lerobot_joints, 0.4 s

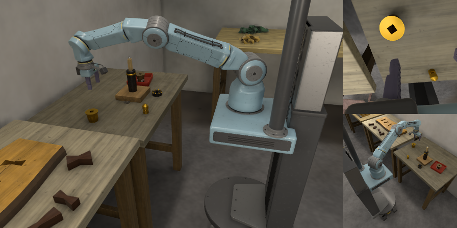R joints -21 62 -24 46 -5 90 -29, 736 144 951, -1 0 -100, 9 -100 0, 71. Torso joints 521. Base. Camera 68 1087 1419, 26 -83 -49, -96 -28 -3
{"j1.pos": -20.5, "j2.pos": 61.9, "j3.pos": -24.4, "j4.pos": 46.4, "j5.pos": -4.6, "j6.pos": 89.9, "j7.pos": -29.3, "grip.pos": 99, "t1.pos": 520.6, "forward.pos": 0.0, "left.pos": 0.0, "turn_left.pos": 0.0}

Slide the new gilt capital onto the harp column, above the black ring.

{"j1.pos": -22.8, "j2.pos": 69.8, "j3.pos": -22.4, "j4.pos": 42.4, "j5.pos": -2.0, "j6.pos": 84.4, "j7.pos": -24.5, "grip.pos": 99, "t1.pos": 520.6, "forward.pos": 0.0, "left.pos": 0.0, "turn_left.pos": 0.0}
